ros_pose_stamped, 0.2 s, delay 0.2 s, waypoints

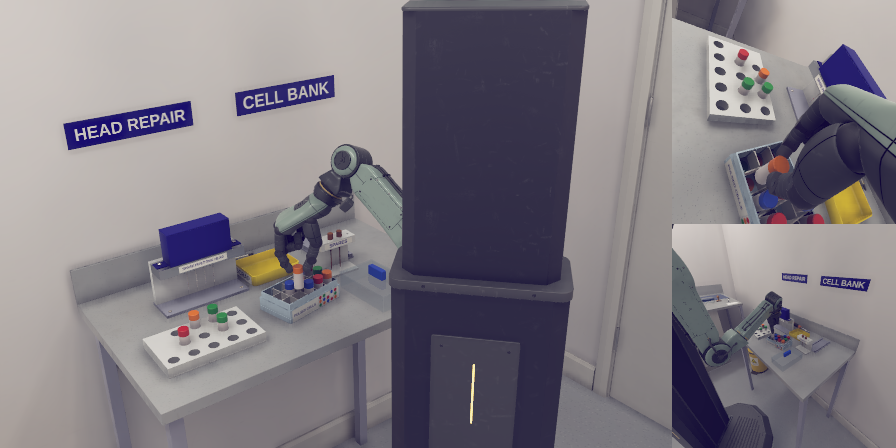R 248 405 120, -1 1 -100, -22 98 1, 8, tips 20 37 148, 21 74 150, 8 54 76, -13 51 68. Base. Camera -1081 -27 821, 89 23 -40, 23 -97 -4
pose: {position: {x: 0.2482, y: 0.4049, z: 0.1197}, orientation: {x: 0.110, y: -0.994, z: -0.006, w: 0.002}}
gripper: {position: 0.0079}
thumb: {thumb_x: 0.0196, thumb_y: 0.0371, thumb_z: 0.1479}
index: {index_x: 0.0209, index_y: 0.0742, index_z: 0.1497}
middle: {middle_x: 0.0085, middle_y: 0.0539, middle_z: 0.0761}
ring: {ring_x: -0.0134, ring_y: 0.0506, ring_z: 0.0677}
base: {forward: 0.0000, left: 0.0000, turn_left: 0.000}

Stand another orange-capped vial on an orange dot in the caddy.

pose: {position: {x: 0.2482, y: 0.4049, z: 0.0797}, orientation: {x: 0.110, y: -0.994, z: 0.000, w: 0.001}}
gripper: {position: 0.0000}
thumb: {thumb_x: 0.0205, thumb_y: 0.0454, thumb_z: 0.1459}
index: {index_x: 0.0217, index_y: 0.0664, index_z: 0.1471}
middle: {middle_x: 0.0084, middle_y: 0.0540, middle_z: 0.0760}
ring: {ring_x: -0.0134, ring_y: 0.0507, ring_z: 0.0676}
base: {forward: 0.0003, left: 0.0000, turn_left: 0.000}
